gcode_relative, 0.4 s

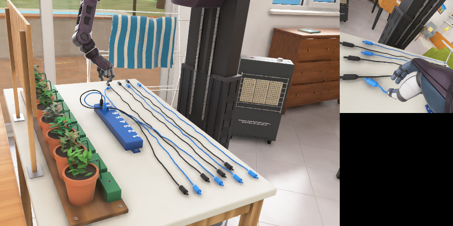R 234 -308 65, -8 -7 -99, -60 80 -1, 18, tips 13 23 105, 20 54 105, 5 54 105, -8 34 55, -18 33 50. Base. Camera 1025 857 536, -66 -63 -40, -72 69 9

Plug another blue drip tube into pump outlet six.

G91 G1 X-7.1 Y-4.8 Z-9.5 A2.0 B1.7 C1.5 S18.5
